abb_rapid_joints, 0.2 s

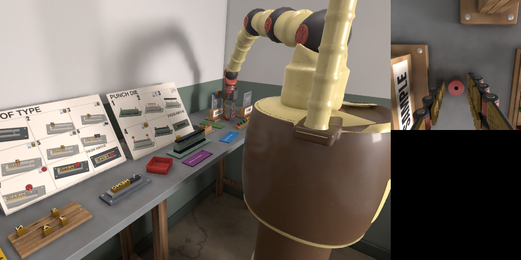R joints 43 80 -7 60 0 46 -137, 603 -533 876, 0 0 -100, -100 -7 0, 36. Torso joints 417. Base. Camera -107 710 1332, 57 -73 -36, -78 -62 2
MoveAbsJ [43.1,79.9,-6.8,60.2,0.4,46.1,-137.4], vmax, fine, tool0;
g_MoveTo 35.8;
Set_torso [416.9];
Set_base [0.0,0.0,0.0];

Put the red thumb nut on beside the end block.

g_MoveTo 13.8;
Set_base [0.2,-0.1,0.0];
